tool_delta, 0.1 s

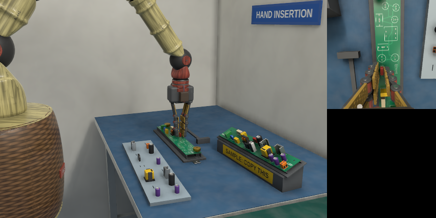R 57 420 1264, -1 100 -1, -95 -2 -31, 12. Base. Camera 466, 0 25 97, 100 2 0

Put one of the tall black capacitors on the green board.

R502504482501500500517 B500500500
